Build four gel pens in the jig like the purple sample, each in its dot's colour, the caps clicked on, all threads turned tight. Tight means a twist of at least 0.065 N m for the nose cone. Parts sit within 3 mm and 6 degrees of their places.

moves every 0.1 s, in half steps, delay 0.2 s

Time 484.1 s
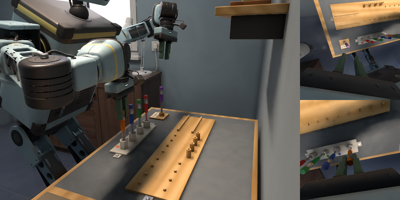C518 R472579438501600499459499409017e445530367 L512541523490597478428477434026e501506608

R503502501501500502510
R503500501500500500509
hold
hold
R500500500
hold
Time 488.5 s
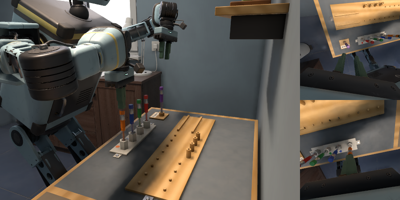C518 R472569439499600499459499409000e446525368 L513541523490597478428477434026e501505608

R494424478508490498500
R485420460513486494500
R480430444514486492500
R475444428514484492500
R473458421514482492500e388500451
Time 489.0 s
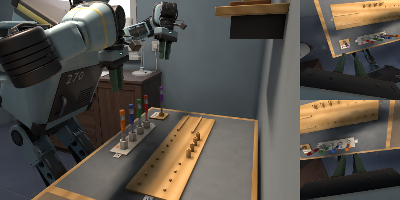C518 R469550432503600507466507406026e439517363 L513541523490597478428477434026e501505608

R470472415514484492500
R467480412512486493500
R469488414509490495500
R473492421505494497500
R480496440
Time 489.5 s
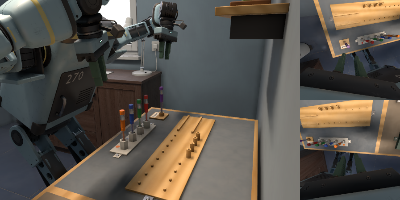C518 R461541409509597521481522404026e408518350 L513541523490597478428477434026e501505608

R488500461
R496500482
R499500494
hold
hold
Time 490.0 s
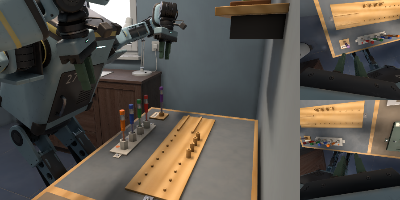C518 R457540398510597522483524404026e392519349 L513541523490597478428477434026e501505608

hold
hold
hold
hold
hold
